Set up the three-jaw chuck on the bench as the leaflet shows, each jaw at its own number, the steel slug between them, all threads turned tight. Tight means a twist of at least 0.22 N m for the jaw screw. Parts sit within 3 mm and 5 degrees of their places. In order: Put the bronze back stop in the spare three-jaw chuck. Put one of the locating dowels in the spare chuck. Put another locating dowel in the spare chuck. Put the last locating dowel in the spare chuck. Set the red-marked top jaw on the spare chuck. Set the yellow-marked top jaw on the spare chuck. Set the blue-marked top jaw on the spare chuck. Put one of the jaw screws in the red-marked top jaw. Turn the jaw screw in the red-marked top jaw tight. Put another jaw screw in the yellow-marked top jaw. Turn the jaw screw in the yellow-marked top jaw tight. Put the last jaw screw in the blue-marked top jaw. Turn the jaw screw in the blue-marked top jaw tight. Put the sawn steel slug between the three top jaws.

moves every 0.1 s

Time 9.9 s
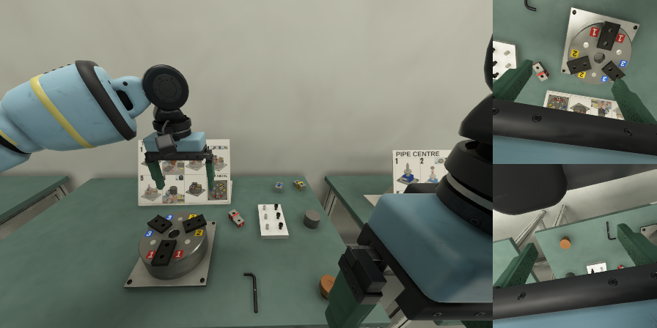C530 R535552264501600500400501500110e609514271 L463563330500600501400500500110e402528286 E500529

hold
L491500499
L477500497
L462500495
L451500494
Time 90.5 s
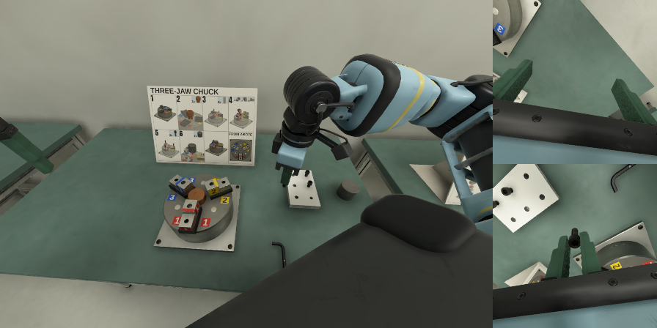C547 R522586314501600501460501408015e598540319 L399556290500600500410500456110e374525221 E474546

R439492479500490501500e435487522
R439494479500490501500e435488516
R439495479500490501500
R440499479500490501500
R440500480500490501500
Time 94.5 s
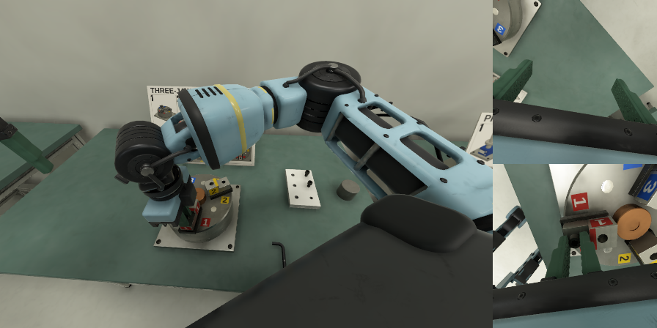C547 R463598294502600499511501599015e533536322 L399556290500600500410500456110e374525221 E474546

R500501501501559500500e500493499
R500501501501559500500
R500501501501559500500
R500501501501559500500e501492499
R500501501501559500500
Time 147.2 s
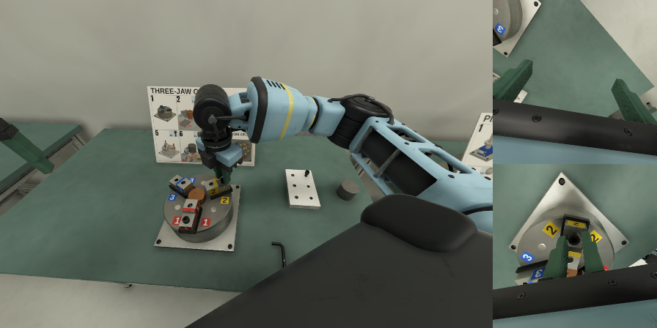C547 R483596324500600499578499438020e559552328 L399557291500600500410500456110e374525221 E474546

R500500500500440500500
R500501500500440500500
R500501500501440500500e501495501
R500500500501440500500
R500499500500440500500
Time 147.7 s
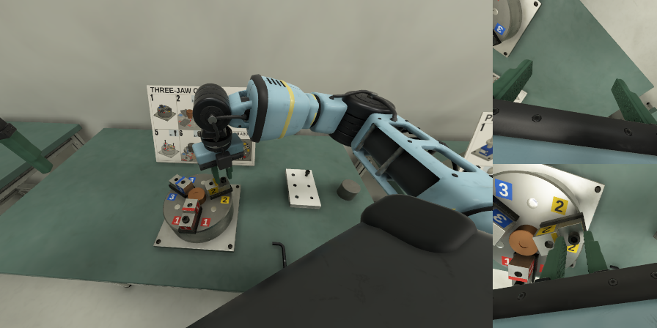C547 R483595323500600500585500552025e559550328 L399556290500600500410500456110e374525221 E474546

R500499500500440500500
R500501500500440500500
R500501500500440500500
R500502500500440500500
R500504500500440500500
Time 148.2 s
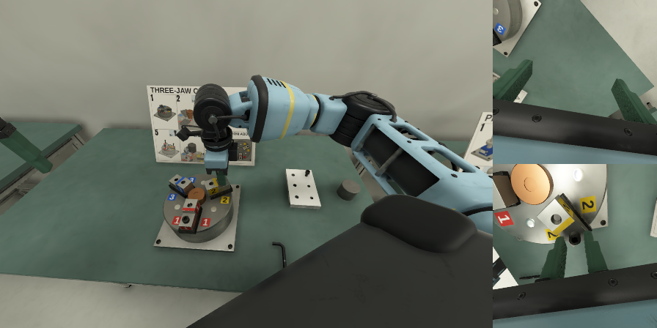C547 R483596323500600500490500600025e559551328 L399556290500600500410500456110e374525221 E474546

R501505500500440500500
R501505500500442500500
R500504500501460500500
R499502500501484500475
R499500500500497500500
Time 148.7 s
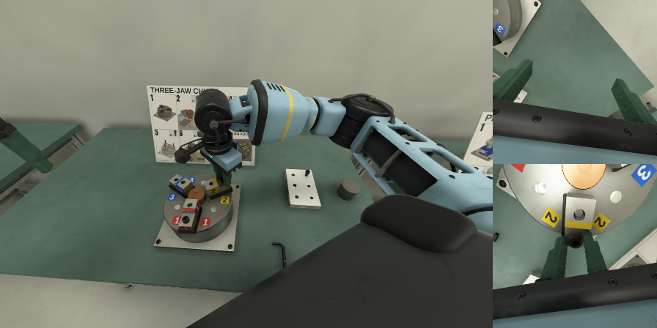C547 R483598323500600500429500571024e559552328 L399556290500600500410500456110e374525221 E474546

hold
hold
R501499500500502500500
R501499500500520500500e500496500
R501499500500543500500
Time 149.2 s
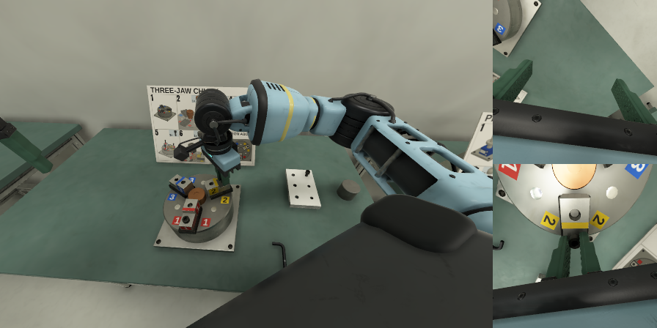C547 R483598324500600500445500583015e560552328 L399556290500600500410500456110e374525221 E474546

R501499500499557500500
R501499500499560500500
R501499500500561500500
R501499500500560500500e500499500
R501499500500560500500
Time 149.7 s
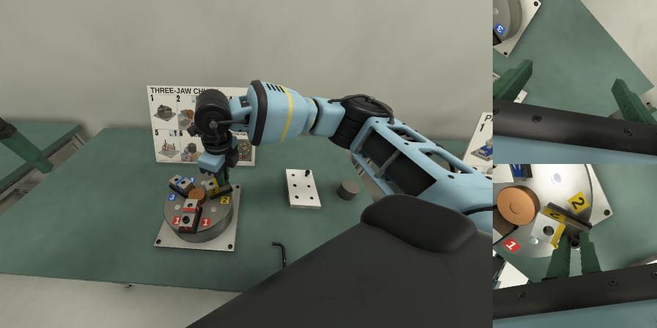C547 R483598323500600500549500587015e559552328 L399556290500600500410500456110e374525221 E474546

R501499500500560500500
R501499500499560500500
R501499500499560500500
R501499500500560500500e501499500
R501499500500560500500
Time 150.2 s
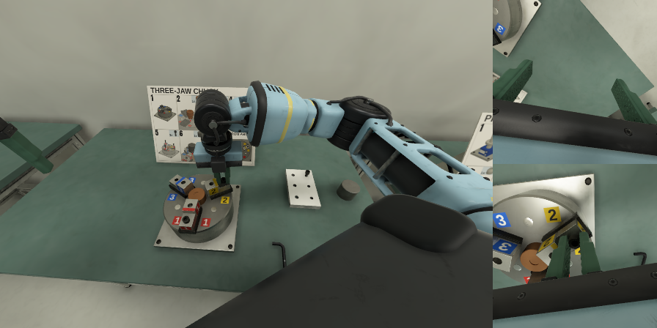C547 R483598323500600500600500495015e559553328 L399556290500600500410500456110e374525221 E474546

R501499500500560500500
R501499500500560500500
R501499500500560500500
R501499500500558500500e501500500
R501499500500540500500
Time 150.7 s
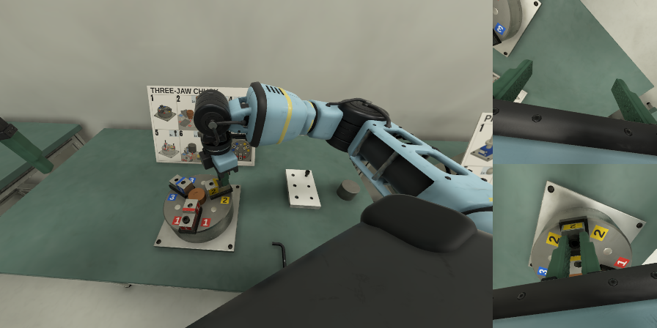C547 R483599324500600500544499410015e559555328 L399556290500600500410500456110e374525221 E474546

R501499500500517500500
hold
hold
R501499500500500500510
R501499500500500500505
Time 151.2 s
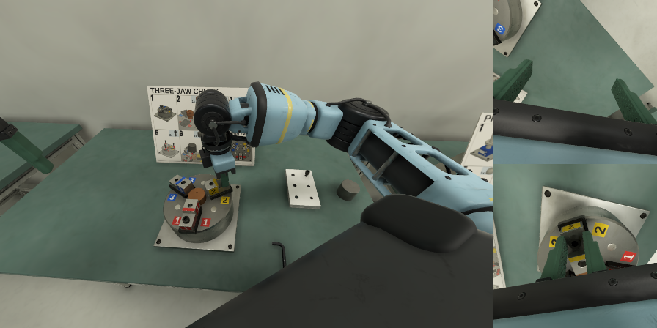C547 R483598324500600500536499407024e559554328 L399556290500600500410500456110e374525221 E474546

R501499500500498500500
R500496500500479500500
R500491500500456500500
R500492500500444500500
R500497500500441500505
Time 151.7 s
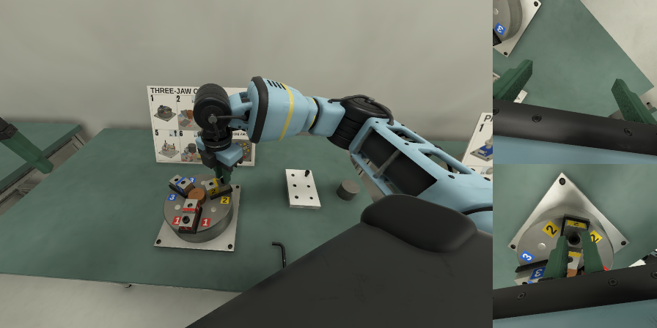C547 R483596324500600499585500447022e559553328 L399556290500600500410500456110e374525221 E474546

R500500500500440500500
R500500500500440500500
R500500500501440500500
R500500500501441500500e500497500
R500500500500440500500
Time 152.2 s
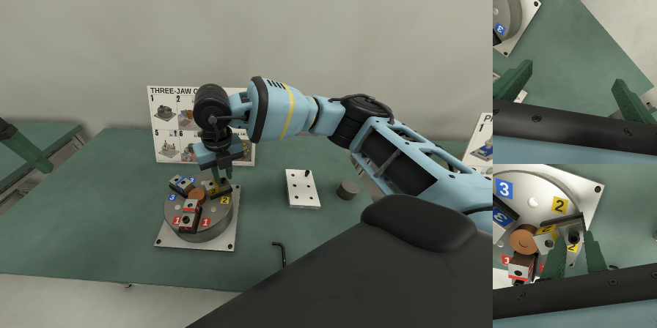C547 R483596324500600500585500553025e559552328 L399556291500600500410500456110e374525221 E474546

R500500500500440500500
R500501500500441500500
R500500500500441500500
R500502500500440500500
R500504500500440500500
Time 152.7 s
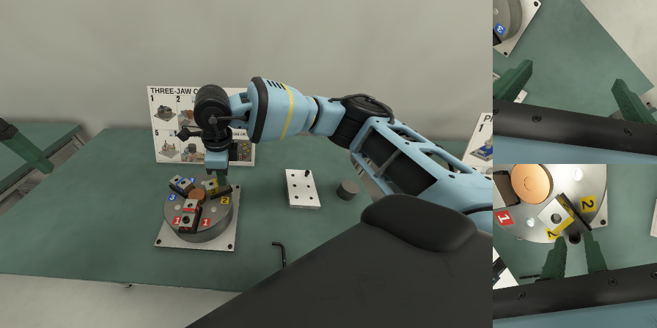C547 R483596324500600500501500600025e559552328 L399557291500600500410500456110e374525221 E474546

R500506500500440500500e501499500
R500506500500442500500e501499500
R500504500500461500500e501500500
R500502500500484500475
hold
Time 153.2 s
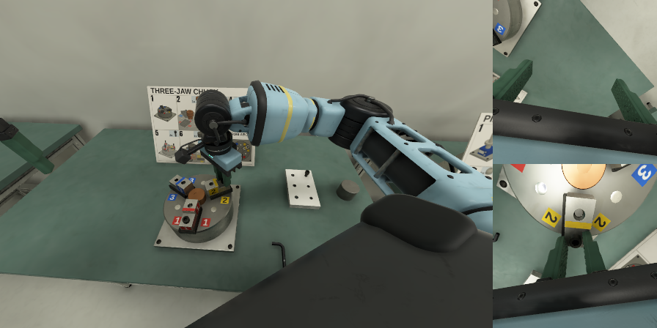C547 R483599324500600499429500570017e559552328 L399557291500600500410500456110e374525221 E474546

hold
hold
R501499499500502500500
R501499499500520500500
R501499499500543500500
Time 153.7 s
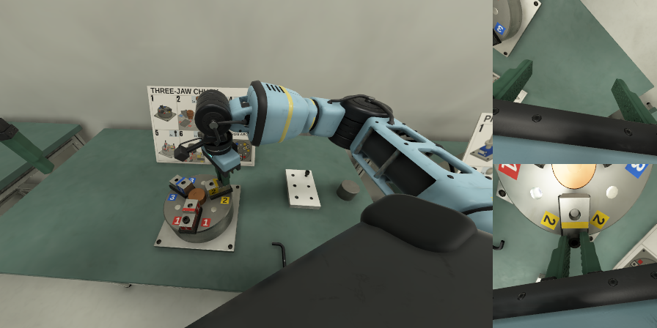C547 R483599324500600500445500583015e560553328 L399557291500600500410500456110e374525221 E474546

R500499499500557500500
R500499500500560500500
R500499500500560500500e500500500
R500499500500560500500
R500499500500560500500
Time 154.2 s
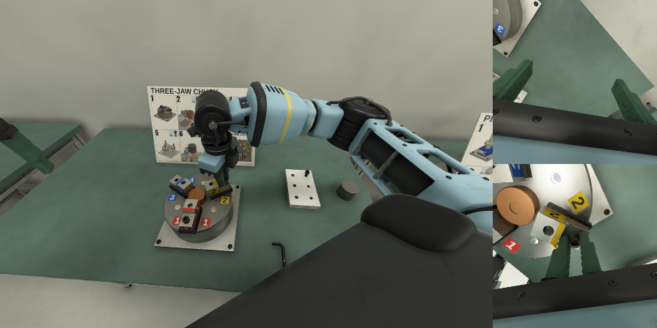C547 R483599324500600500550500587015e559554328 L399557291500600500410500456110e374525221 E474546

R500499500500560500500
R500499500500560501500e500500500
R501499500500560501500
R501499500500559501500
R501499500500559500500
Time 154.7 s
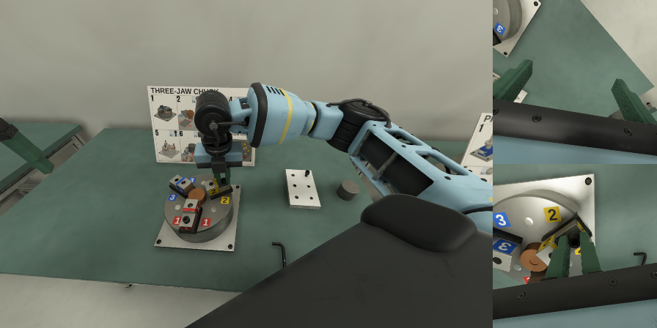C547 R483599323500600500600500495015e559555328 L399557291500600500410500456110e374525221 E474546

R501499500500560500500e500500500
R501499500500560500500
R501499500499560500500
R501499500500558501500
R501499500500540500500
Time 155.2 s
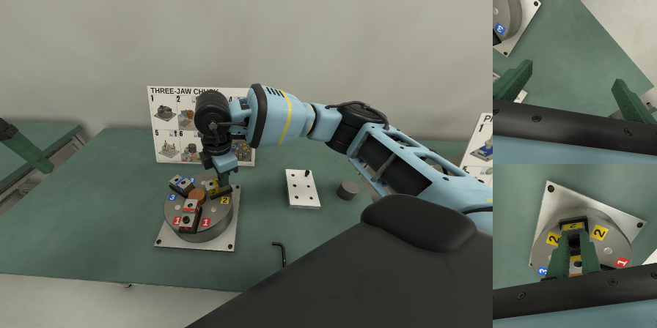C547 R483599324500600500544500410015e559556327 L399557291500600500410500456110e374525221 E474546

R502499500500517500500
hold
hold
R502499500500499500510
R501499500500499499505
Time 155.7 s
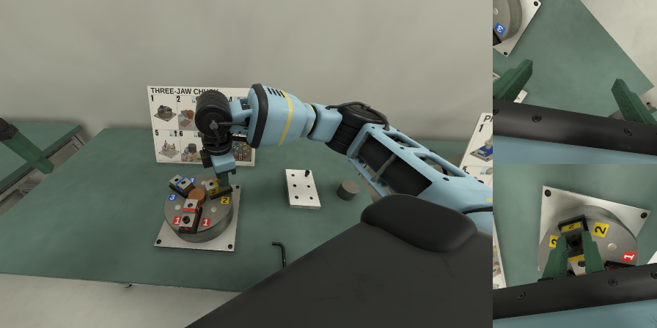C547 R483599324500600500537500407023e559557328 L399557291500600500410500456110e374525221 E474546

R501499500500498500500
R500496500500480500500
R500491500500456500500
R500492500500443499500e499490501
R500497500500441500505
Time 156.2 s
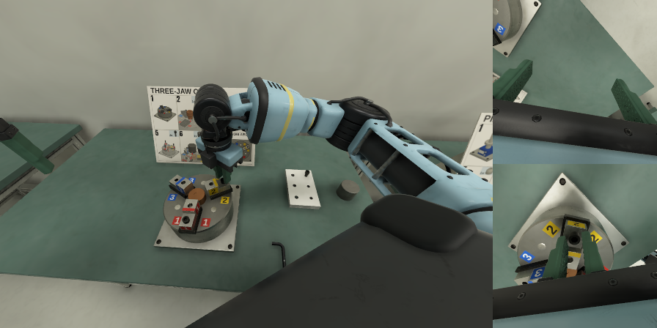C547 R483596324500600500585500448021e559554328 L399557291500600500410500456110e374525221 E474546

R500500499500440500500
R500500500500440500500
R500500500501441500500
R500500500501440500500
R500500500500440500500
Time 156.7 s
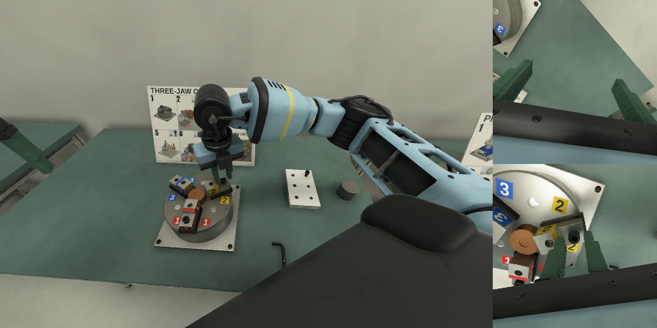C547 R483596324500600500585500553025e559553328 L399556291500600500410500456110e374525221 E474546

R500500500500440500500
R500500500500441500500
R500500500501440500500
R500502500501440500500
R500505500500440499500
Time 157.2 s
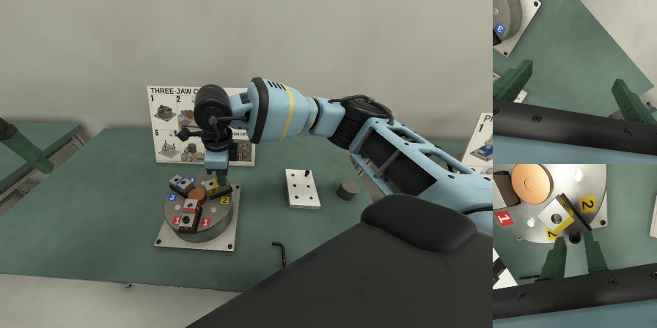C547 R483596324500600500501500600025e559553328 L399556291500600500410500456110e374525221 E474546

R500507500500440499500
R500506500500442500500e501499500
R500504500500460500500e501498500
R500501500500484500475e501499500
hold
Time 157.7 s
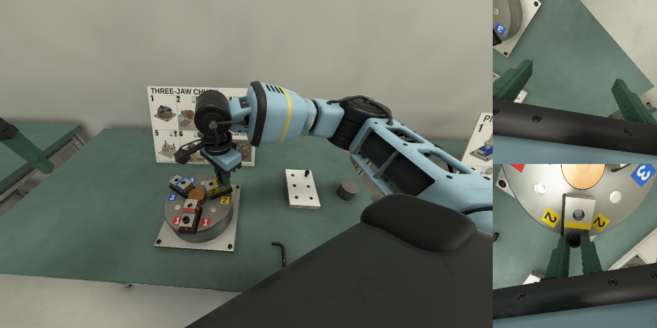C547 R483599324500600500429500570015e559553328 L399557291500600500410500456110e374525221 E474546

hold
hold
R501500500500502500500
R501500500500520500500
R501500500500543500500
R501500499499556500500
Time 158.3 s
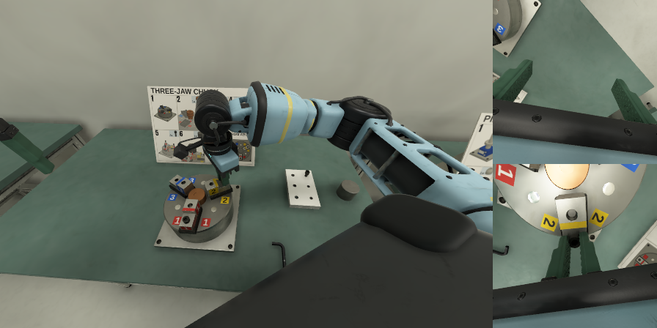C547 R483599324500600500445500583014e559554328 L399557291500600500410500456110e374525221 E474546

R501500500499560500500
R501500500500561500500e499500500
R501500500500561500500
R501500500500560500500
R501500500500560500500
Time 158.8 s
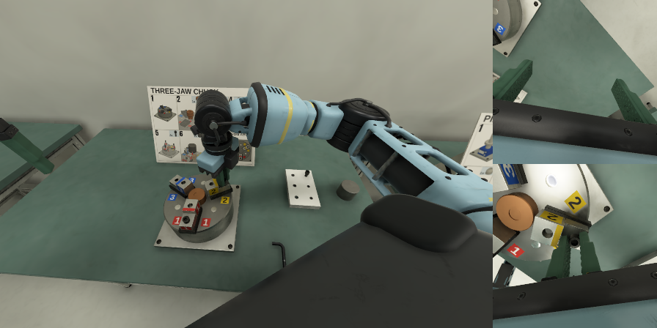C547 R483599324500600500549500587014e559555328 L399557291500600500410500456110e374525221 E474546

R500500500499560500500e500501500
R501500500499560500500
R501500500500560500500
R501500500500561500500
R501500500500560500500
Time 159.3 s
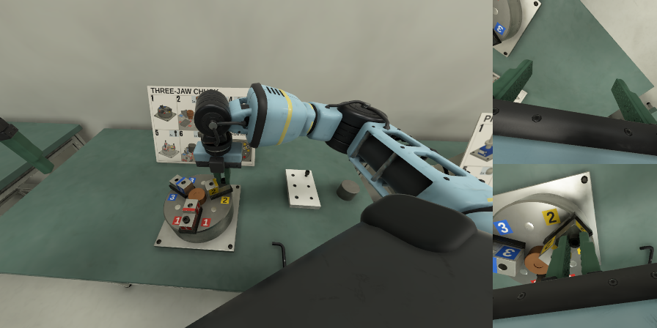C547 R483599324500600500599500483014e559556328 L399557291500600500410500456110e374525221 E474546

R501500500500560500500e501500500
R501500500500560500500
R501500500500558500500
R501500500500540500500
R501500500500517500500
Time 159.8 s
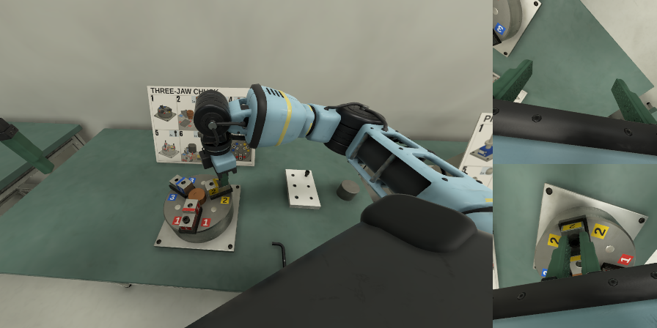C547 R483599324500600500540499408014e558557327 L399557291500600500410500456110e374525221 E474546

hold
hold
R501500500500499500510
R501500500500499500506
hold
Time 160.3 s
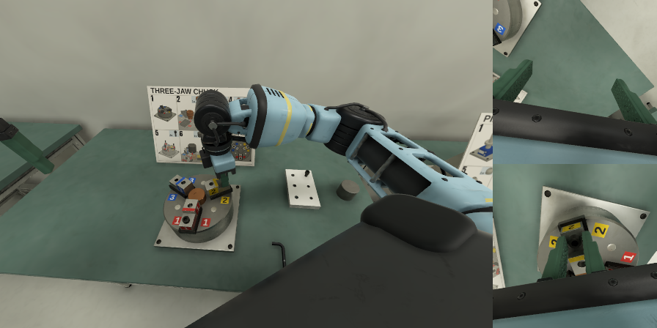C547 R483599324500600500537499407020e558557327 L399557291500600500410500456110e374525221 E474546

hold
R500500500500498500500
R500495500500480500500
R500490500500457500500
R500491500500444500500e502481502
